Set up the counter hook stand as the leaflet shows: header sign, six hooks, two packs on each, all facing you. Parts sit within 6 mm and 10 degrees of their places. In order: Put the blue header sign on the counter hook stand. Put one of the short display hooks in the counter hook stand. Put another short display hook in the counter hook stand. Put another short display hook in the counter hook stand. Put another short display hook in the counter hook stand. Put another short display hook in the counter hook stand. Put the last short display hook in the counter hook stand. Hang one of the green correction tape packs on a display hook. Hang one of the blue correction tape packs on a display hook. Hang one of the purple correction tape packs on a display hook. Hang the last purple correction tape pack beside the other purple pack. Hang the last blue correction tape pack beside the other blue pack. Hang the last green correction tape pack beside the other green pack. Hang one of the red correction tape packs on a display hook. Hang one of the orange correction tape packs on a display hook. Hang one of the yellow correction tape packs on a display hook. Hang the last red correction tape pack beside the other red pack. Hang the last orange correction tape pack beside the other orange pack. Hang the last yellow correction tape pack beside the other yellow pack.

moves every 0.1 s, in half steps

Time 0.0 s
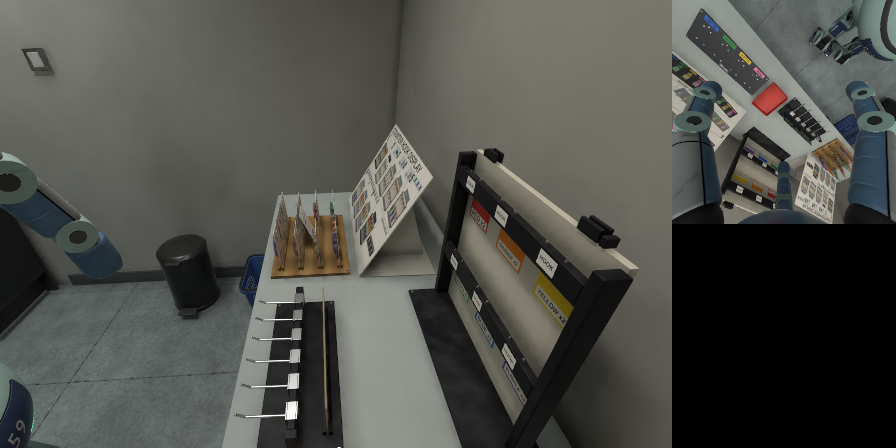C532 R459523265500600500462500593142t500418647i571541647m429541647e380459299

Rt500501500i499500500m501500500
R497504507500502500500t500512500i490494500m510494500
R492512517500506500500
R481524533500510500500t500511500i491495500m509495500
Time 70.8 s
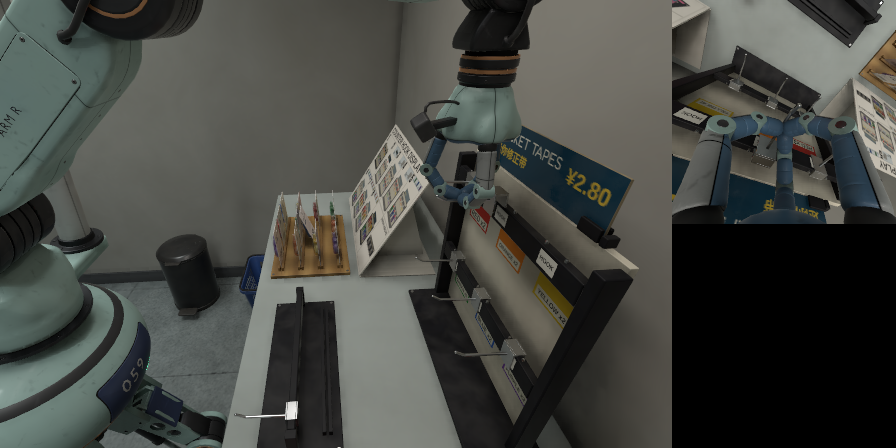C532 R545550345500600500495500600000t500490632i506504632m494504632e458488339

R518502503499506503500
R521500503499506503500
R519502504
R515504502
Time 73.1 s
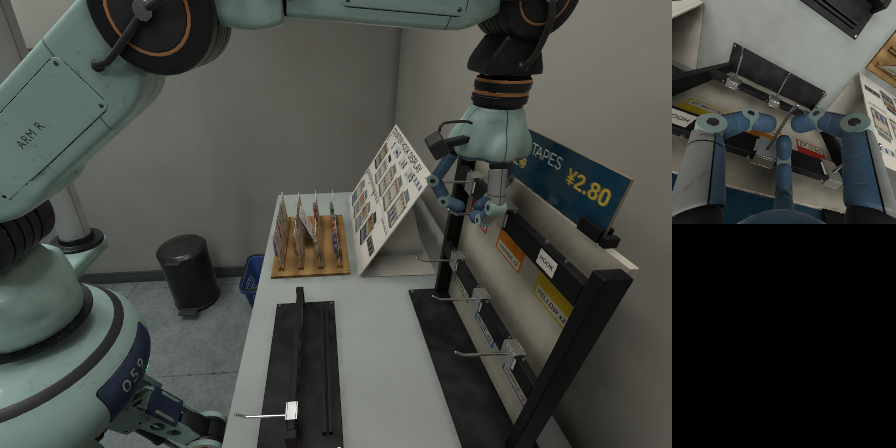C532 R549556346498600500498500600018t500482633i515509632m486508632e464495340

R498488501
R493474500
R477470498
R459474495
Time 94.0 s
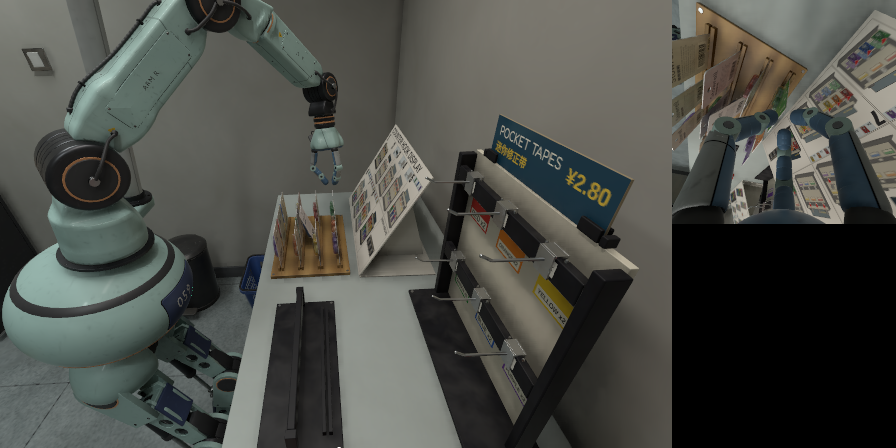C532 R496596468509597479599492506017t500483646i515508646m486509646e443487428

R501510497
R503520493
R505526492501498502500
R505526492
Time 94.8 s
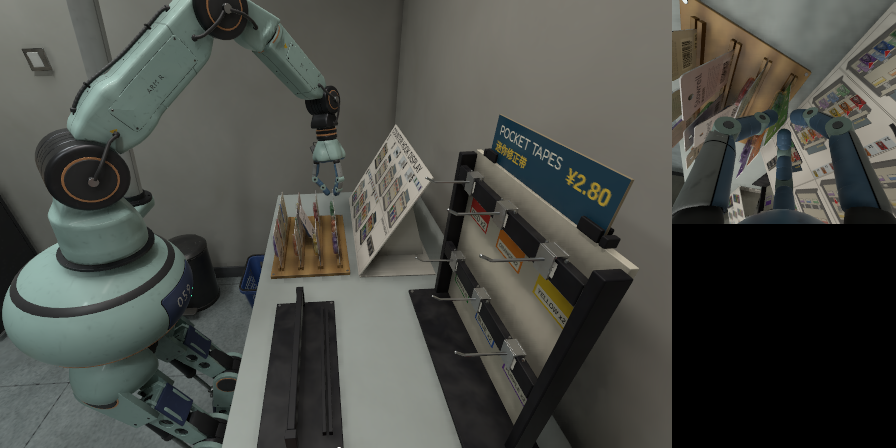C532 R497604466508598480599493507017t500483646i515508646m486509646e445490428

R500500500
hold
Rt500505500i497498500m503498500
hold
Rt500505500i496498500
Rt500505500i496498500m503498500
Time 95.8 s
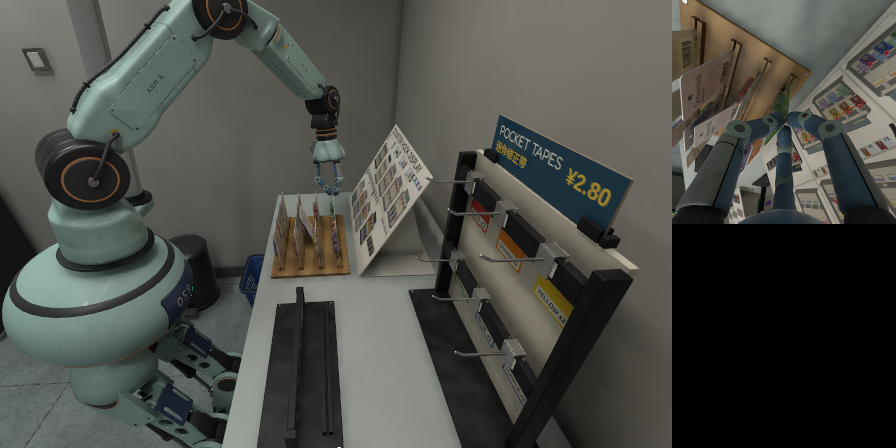C532 R497604466508598480599493507005t500491647i509506647m490506647e445490428

Ri495496500
Rt500505498i496497497m503497498
Rt500511495i490494493m511493494
Rt500516492i484490487m518490489
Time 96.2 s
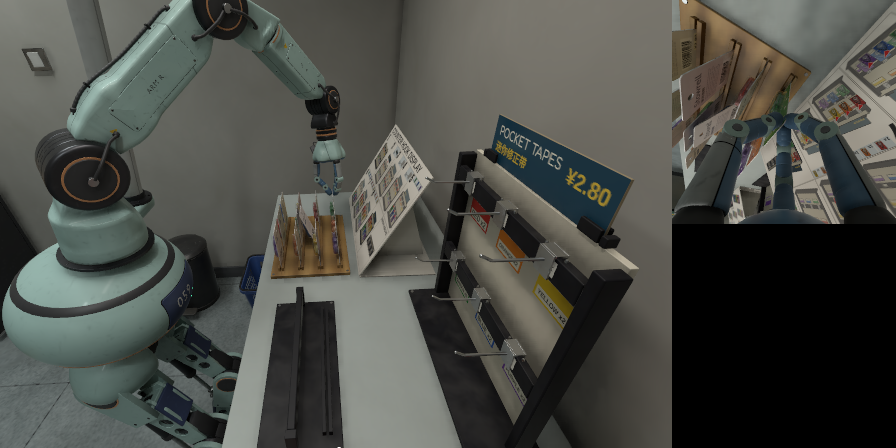C532 R497604466508598480599493507001t500491647i506505646m492505646e445490428

R500498500t500516491i483489487m518489488
R498490501
R498478501
R500460500
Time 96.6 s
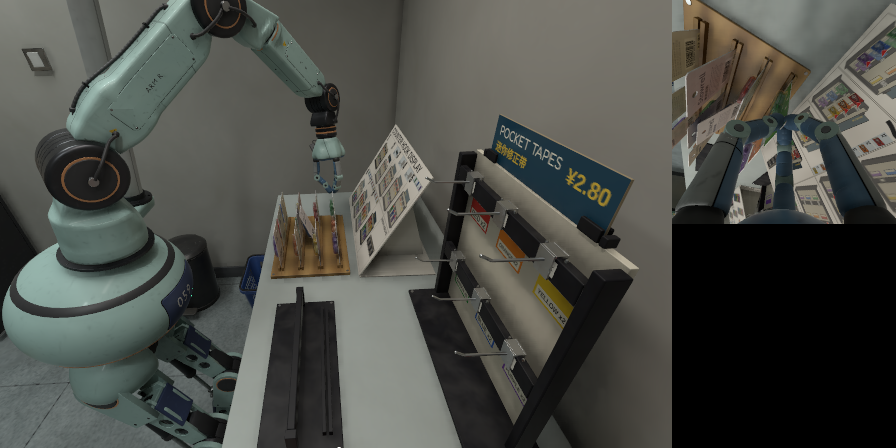C532 R497601466508598480599493507000t500492646i505504646m494504645e445489428

R500442500
R498420501
R497406499
R499402498
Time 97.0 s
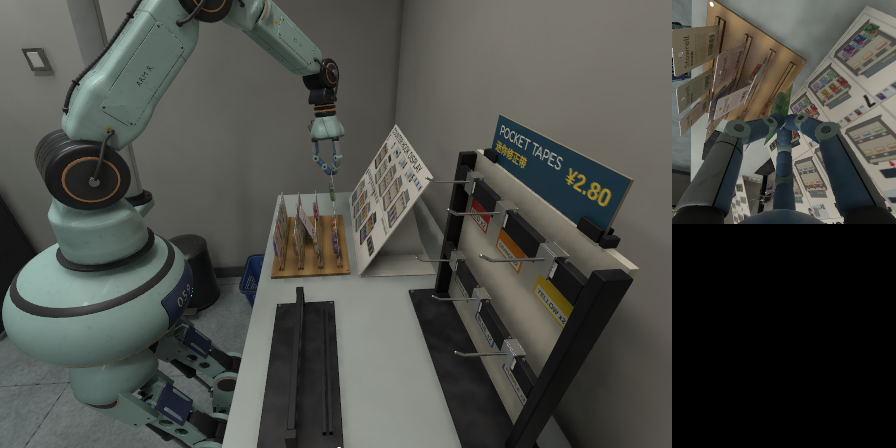C532 R497588466509598480599493507000t500492646i505504646m494504645e440482423

R502408496498502501500
R506430475
R511452450
R517478426499500503500
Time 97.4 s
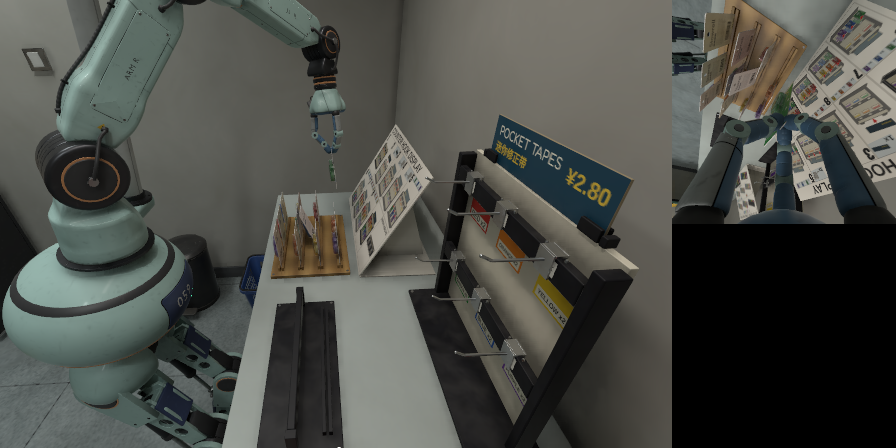C532 R498569461508598480600493507000t500492646i505504646m494504645e436476417

R521496409
R523504401
R523504398498502501500
R522504396499502503500
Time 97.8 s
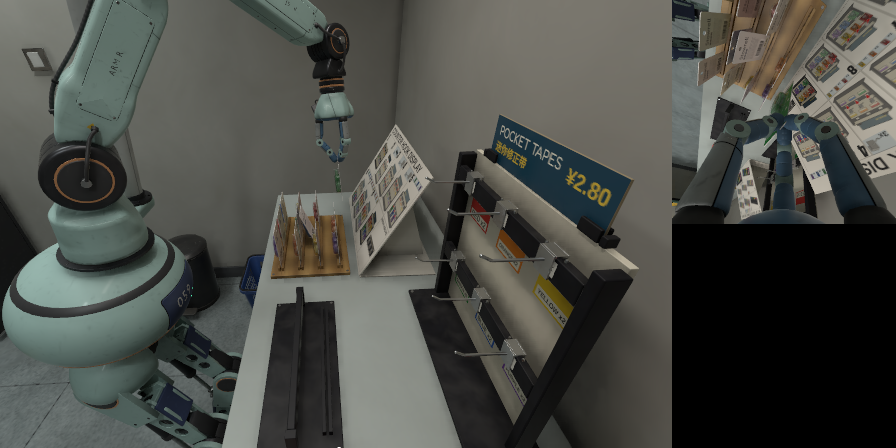C532 R502569439507598480600494506000t500492646i505504646m494504645e435471406

R522504399499500503500
R522504396
R523506398498500501500
R523512401498502501500
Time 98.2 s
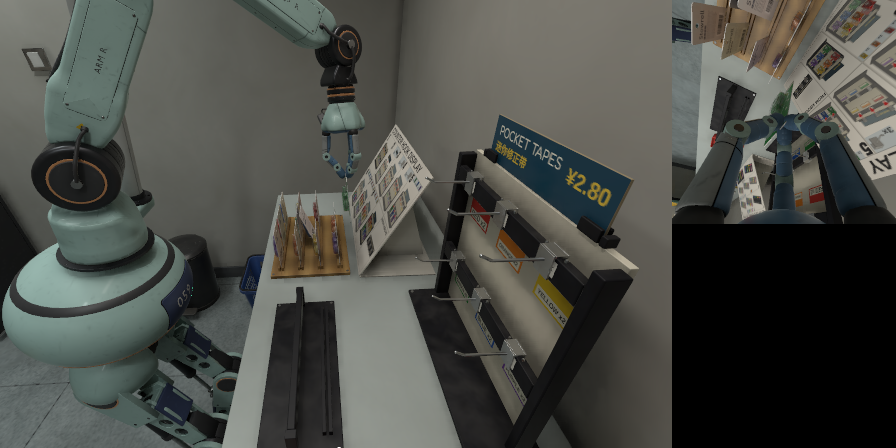C532 R507570417505598480600496506000t500492646i505504646m494504645e435469398

R521522402499502503500
R520532405
R520542407497500502500
R519552415497500502500
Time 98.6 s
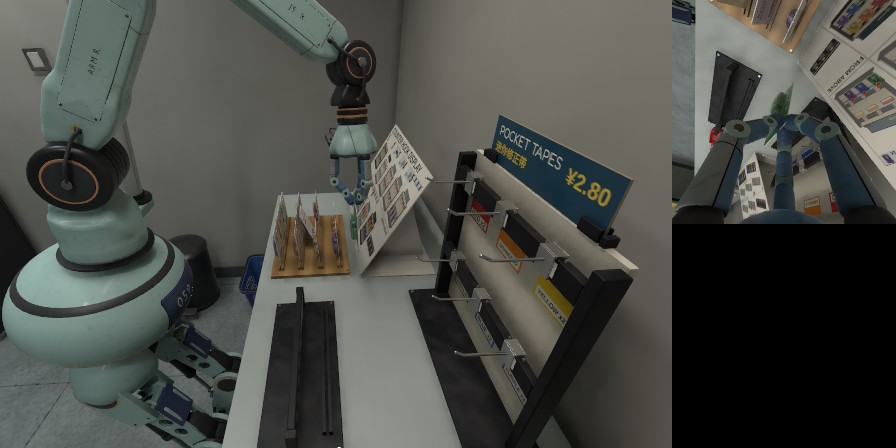C532 R510576398503598480600498505000t500492646i505504646m494504645e438470391

R520560419
R525560423
R530556431498502501500
R546542452
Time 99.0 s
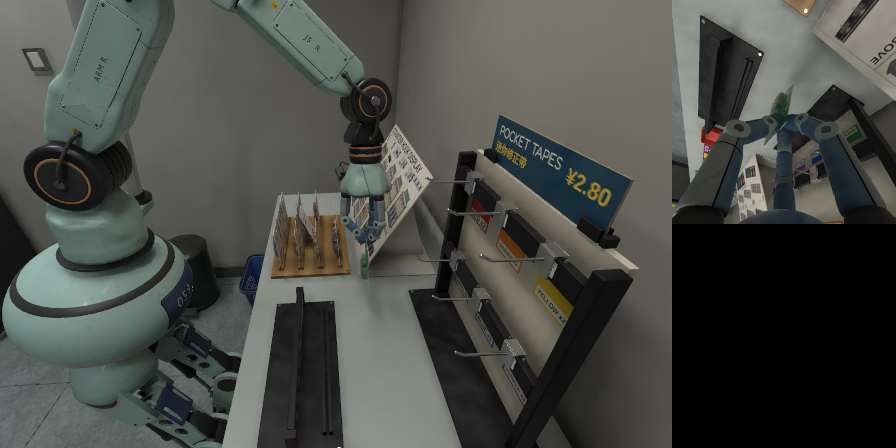C532 R516590379501598479600500505000t500492646i505504646m494504645e447476387

R559526474500500500500
R554512492
R538504500
R520500502
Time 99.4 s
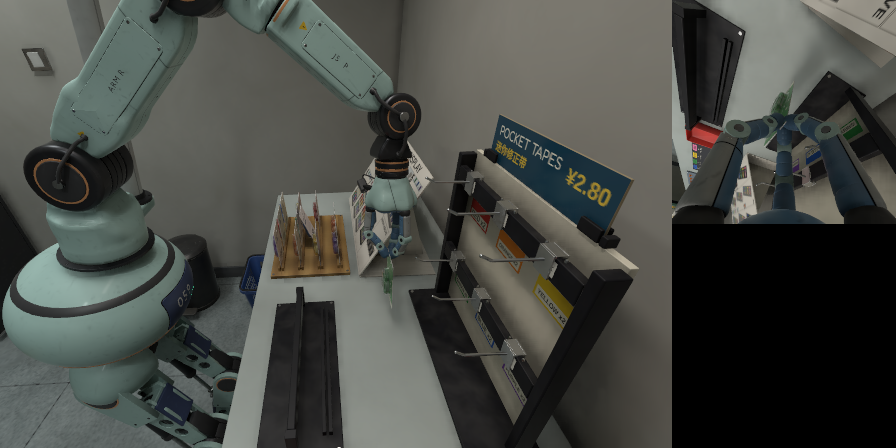C532 R527593376501598480600500505000t500492646i505504646m494504645e456483385

hold
hold
hold
R513494501499500503500
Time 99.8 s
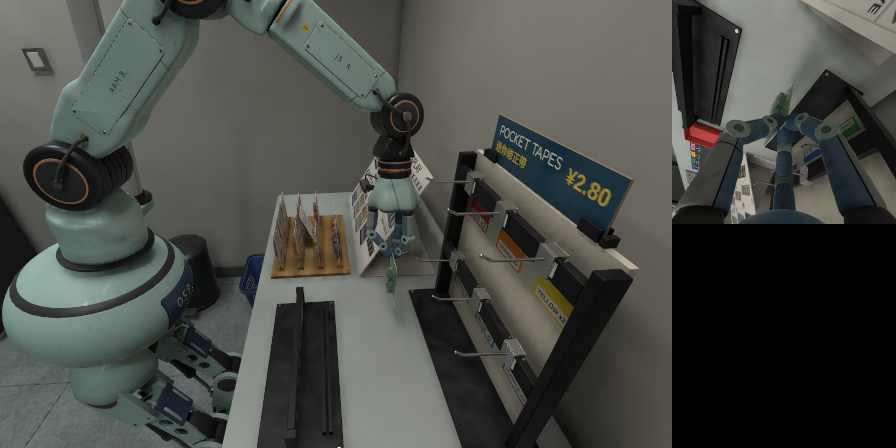C532 R528593376501598480600500505000t500492646i505504646m494504645e456483385

R525490503499500506500
R538488504499498506500
R543488504499498506500
R533494503499500506500
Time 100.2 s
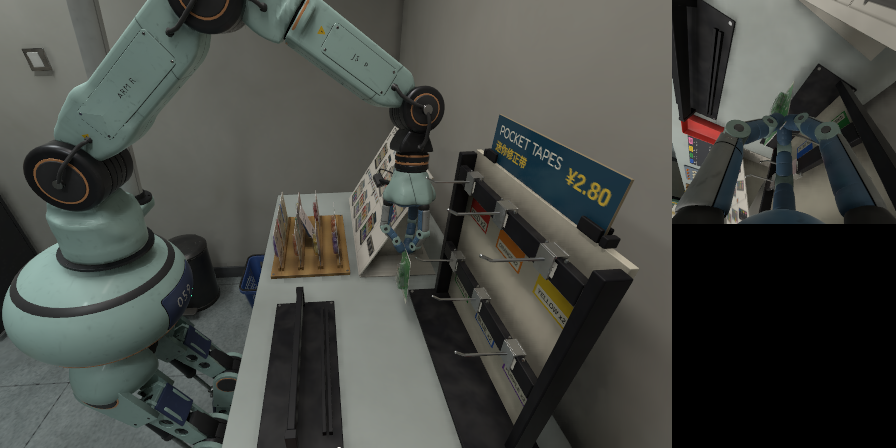C532 R535591376497598479600504506000t500492646i505504646m494504645e461489386

R523504502
R518510503499500498500
R517510501500500496500
R517510501501500494500
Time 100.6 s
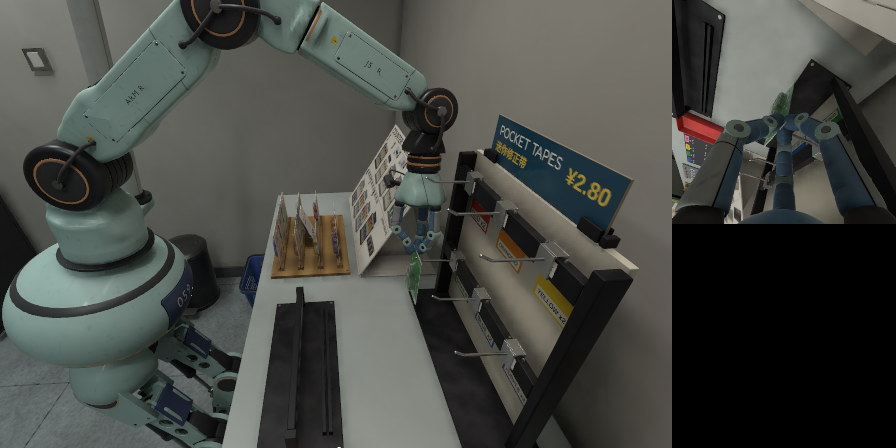C532 R539592377497598478600505505000t500492646i505504646m494504645e464493386

R516510499500500493500
R514508500501500490500
R511504503501500490500
R511500503501500487500
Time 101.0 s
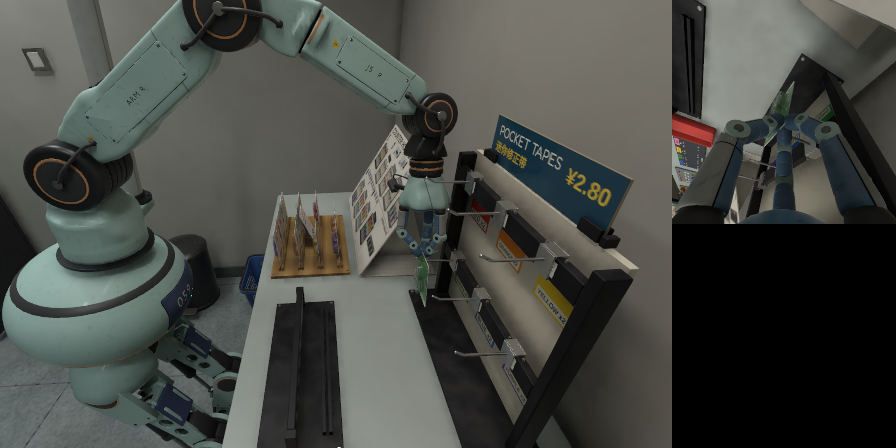C532 R543594377503598479600498505000t500492646i505504646m494504645e465493386

R513500501501498487500
R512500500501500487500
R512502500501500487500
R513502501501500487500
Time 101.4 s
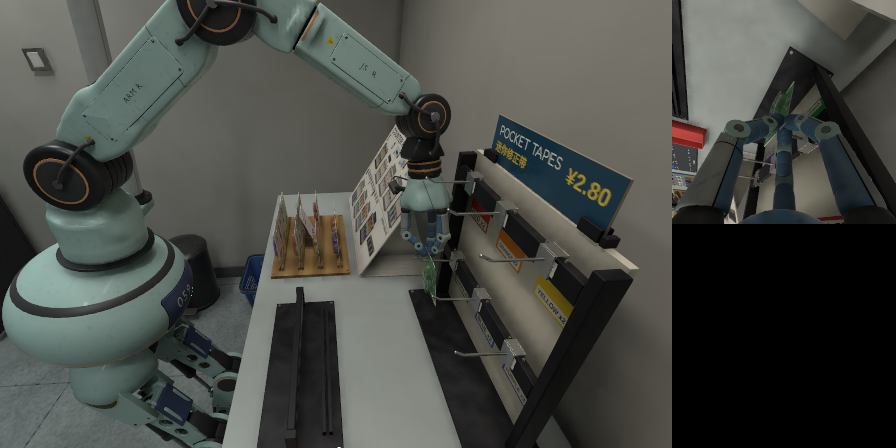C532 R546594377511597480599490505000t500492646i505504646m494504645e463491386

R513502501501500487500
R511500503501500487500
R510500501500500488500
R512502500500500488500
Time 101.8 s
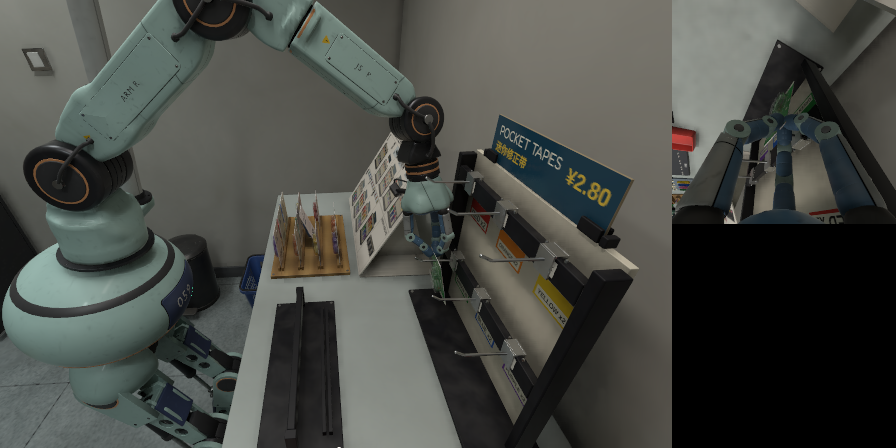C532 R549594377520596480598480505000t500492646i505504646m494504645e462490386

R511502503501500487500
R510502501501500487500
R507502500501498490500
R506500501
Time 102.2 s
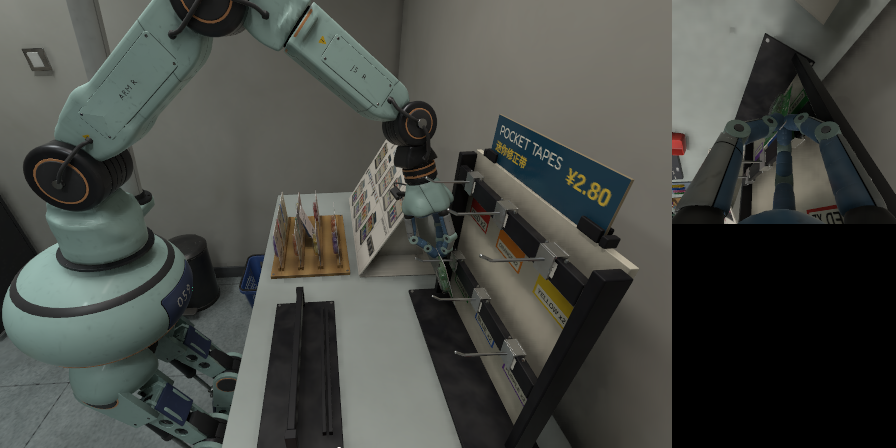C532 R551595377529594481596472505000t500492646i505504646m494504645e461489386

R503500501
hold
hold
Rt500498499i503500500m497501502
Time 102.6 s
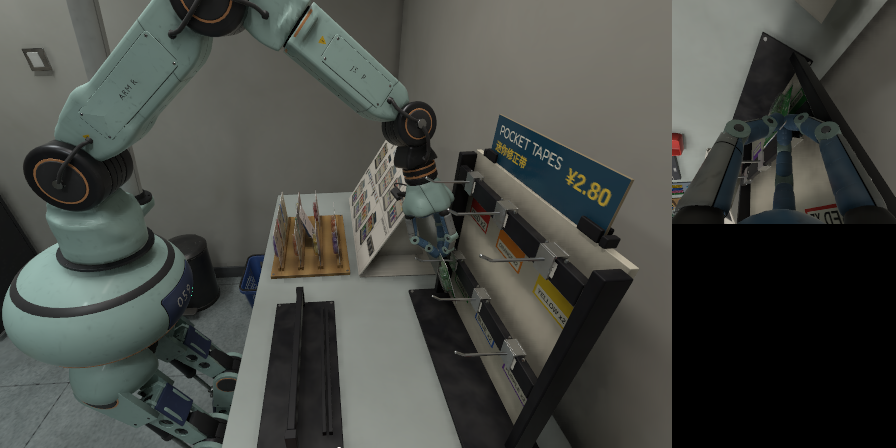C532 R552595377530594481595471506000t500492646i505504646m494504645e461489386

Rt500495499i505502501m496502502
Rt500495499
Rt500494499m496501500
Rt500496500i502500500m497501500
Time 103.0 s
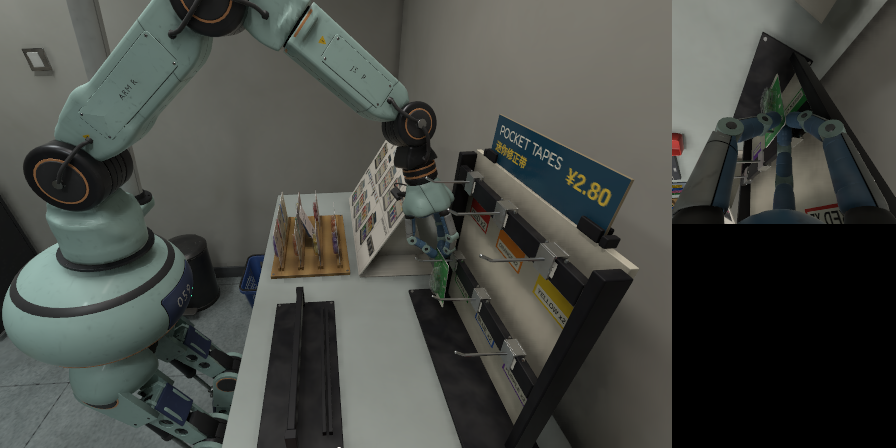C532 R552595377530594481595471506008t500486645i509506647m490506647e461489386

Rt500499501m499500500
hold
Rt500501501m501500500
hold
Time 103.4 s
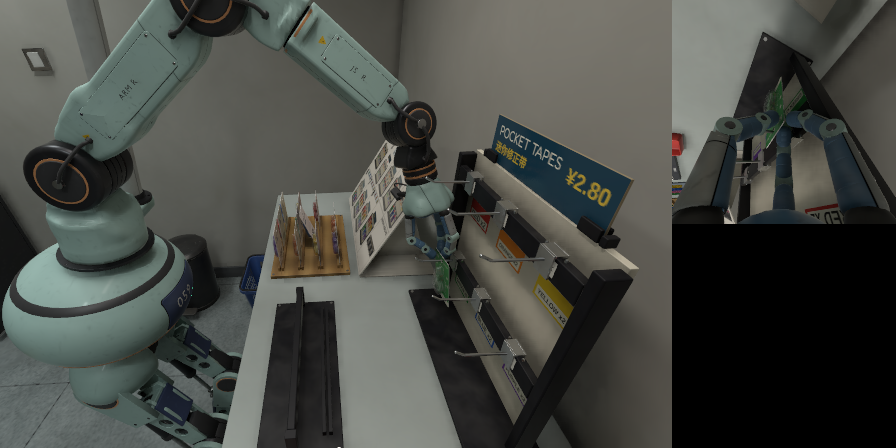C532 R552595377530594481595471506010t500485646i510506646m489506647e461489386

hold
hold
hold
hold
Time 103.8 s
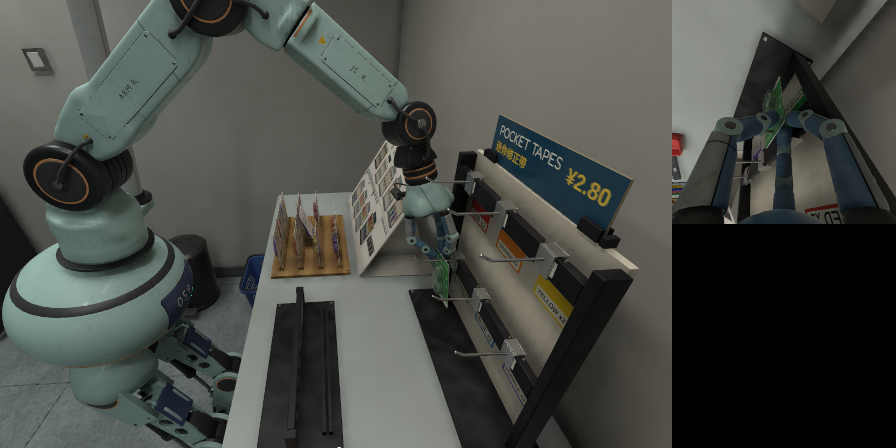C532 R552595377530594481595471506010t500485646i510506646m489506647e461489386

R499488503
R498478508
R499474510
R498480508
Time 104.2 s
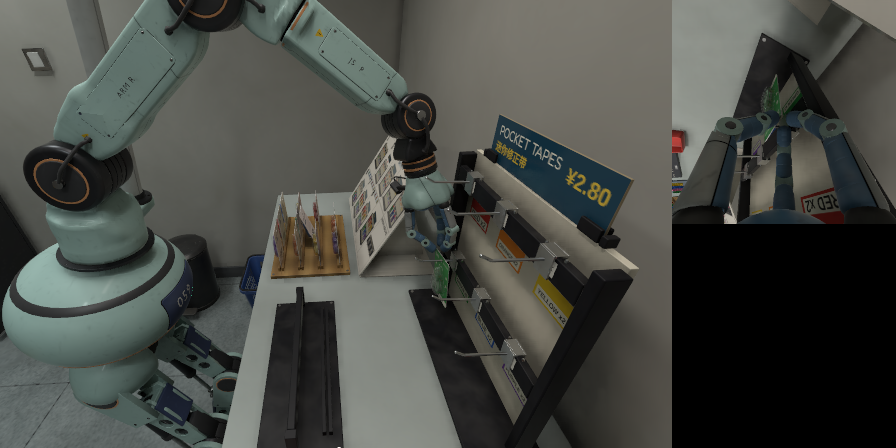C532 R551591379530593481595471506010t500485646i510506646m489506647e459487387

R495488503
R488496500499502503500
R466498498498500508500
R440498495499500513500
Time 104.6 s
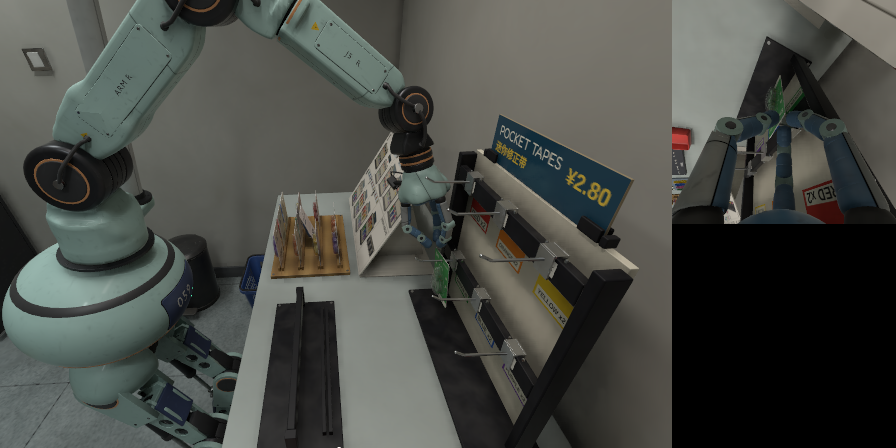C532 R549589379528594480596472505010t500485646i510506646m490506647e457485387

R418496493499500517500
R401496494498500520500
R396498507498500520500
R398498526498500520500
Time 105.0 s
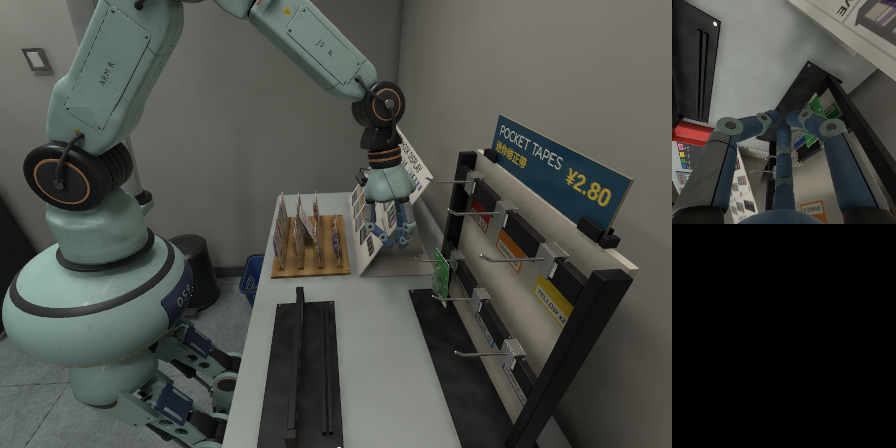C532 R527589379515597479599486506010t500485646i510506646m490506647e449477387

R411496554
R425498576500500507500
R431498586
R434498591
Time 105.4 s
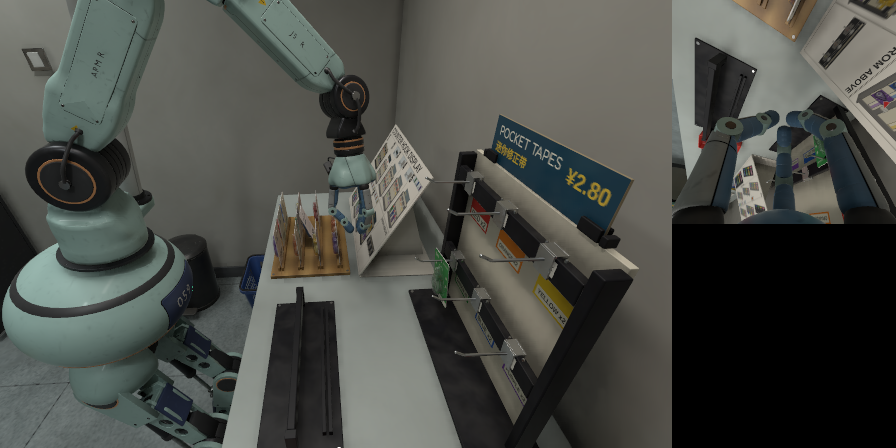C532 R511588391510597479599491507010t500485646i510506646m490506647e440471392

R436498590
R436498590
R437498592
R435498593
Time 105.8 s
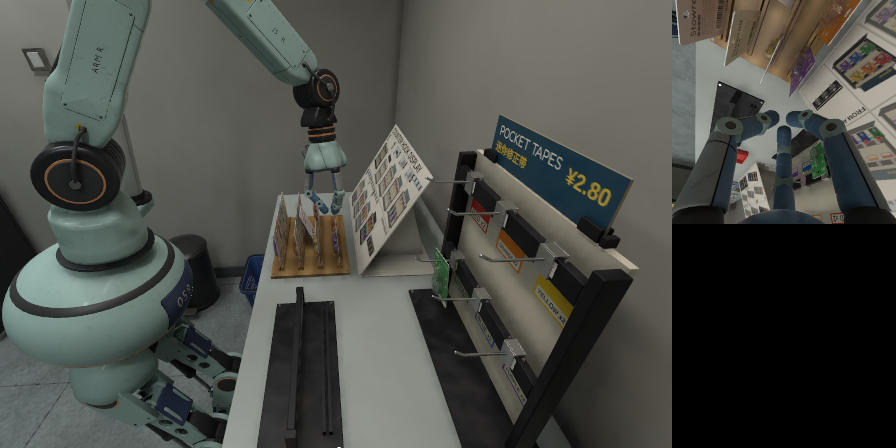C532 R496588413510597478599492506010t500485646i510506646m490506647e433468398

R434500591
R434500591
R435498593
R435498593
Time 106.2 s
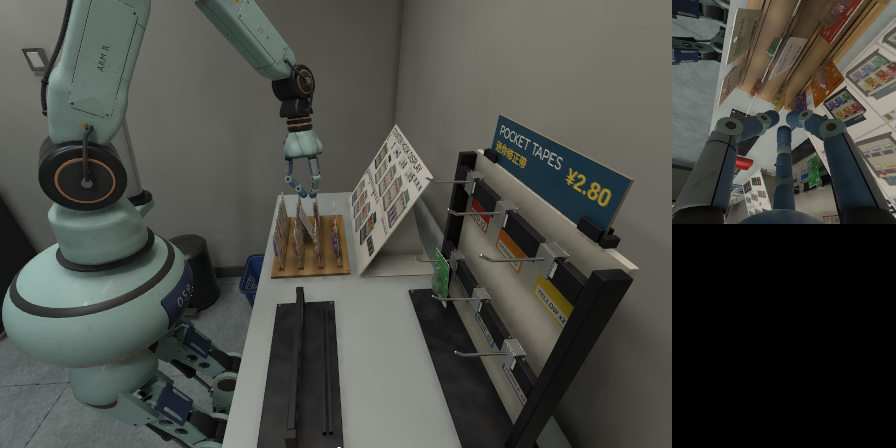C532 R482587433510597478599492506010t500485646i510506646m490506647e429468405

R436498590
R436498590
R436500590
R438502589
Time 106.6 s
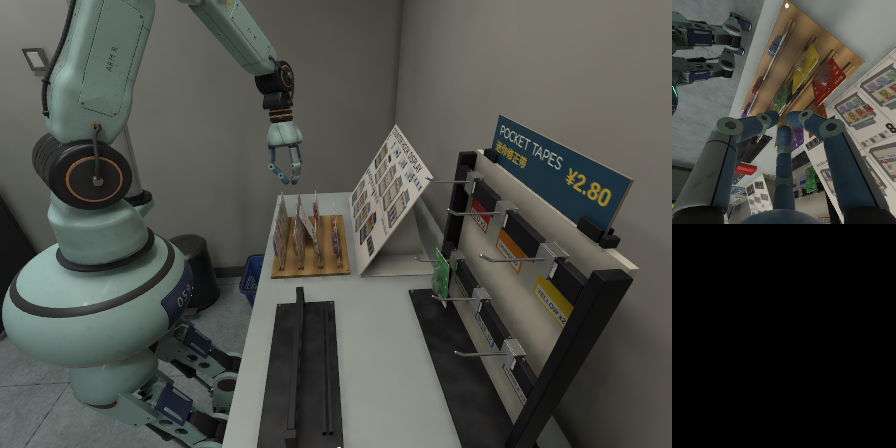C532 R468587452510597478599492506010t500485646i510506646m490506647e425469413

R448518575
R460534556503500501500
R477540531
R493536511
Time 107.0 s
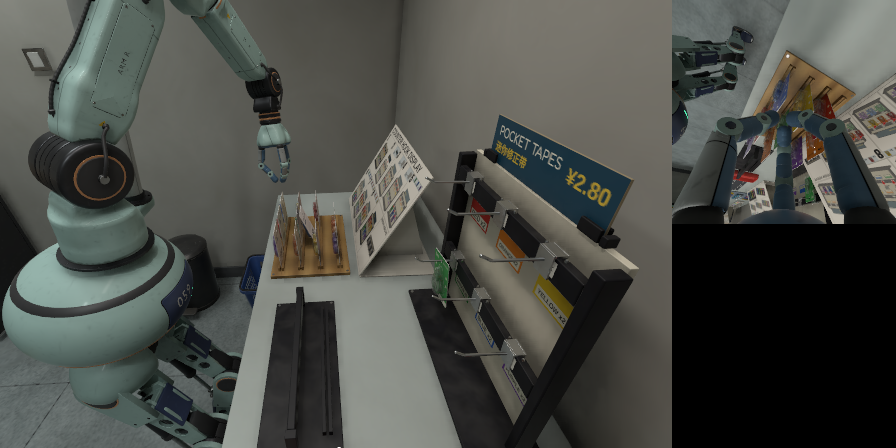C532 R459593465510597479599492506010t500485646i510506646m490506647e425473422

R500520500
R500506500
R500500500
hold
R502502499t500498500i504503500m496502500
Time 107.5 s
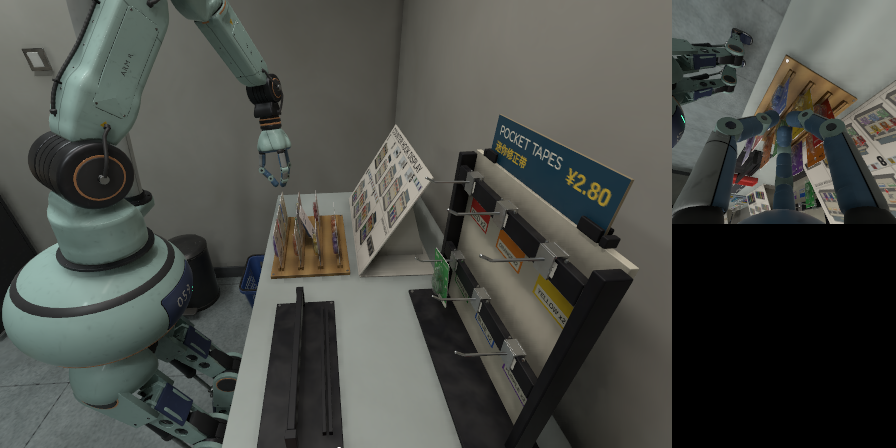C532 R459596465509597479599492506010t500485646i510506646m490506647e426474424

R501510497501500502500
R502520496m496502500
R504528495
R503530493498498501500
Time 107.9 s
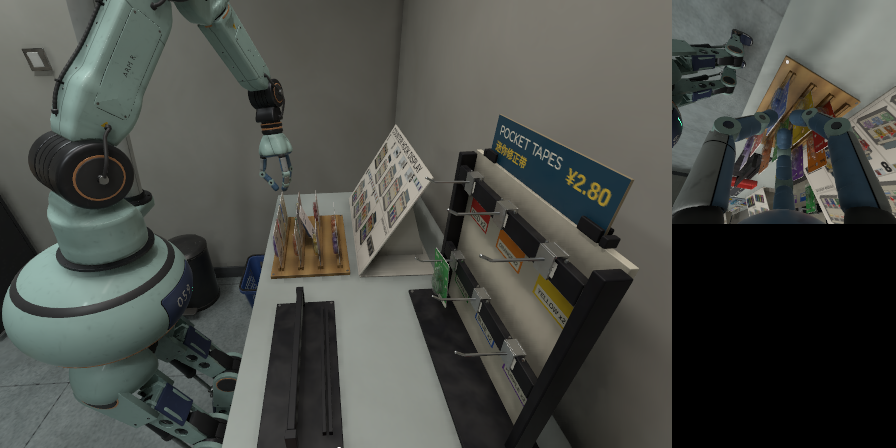C532 R460600465509598480600493506017t500483646i514508646m486508647e427476425

R501526494i501500500
R501520494
R501512497
hold
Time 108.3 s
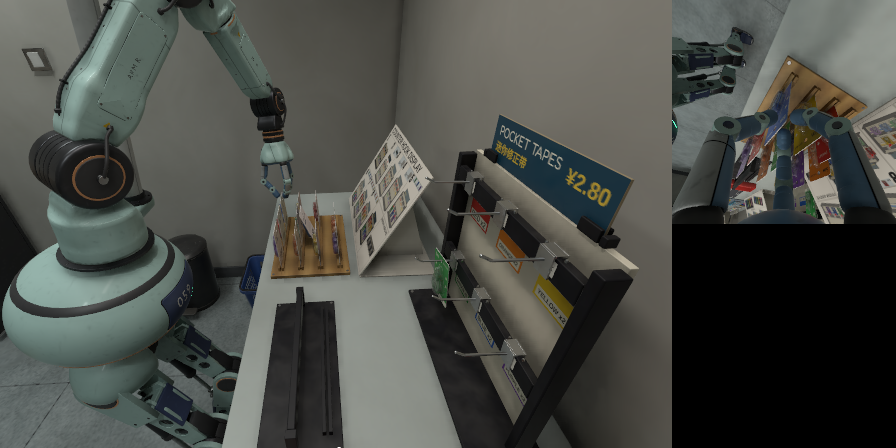C532 R460604463508597479600493507018t500483646i515508646m485509647e429478427

hold
hold
Rt500505500i496498500m504497500
hold
Ri496498500m504497500
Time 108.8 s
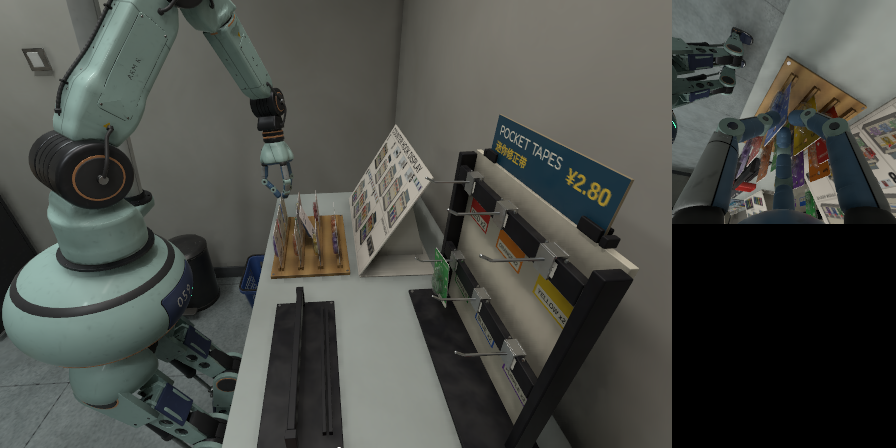C532 R460604464508597479600493507012t500487646i513507647m488507647e429478427

Rt500505500i496498500m505497500
Rt500504500i496498500m505498500
Rt500505500i496498500m505498500
Rt500499500i495497500m500500499
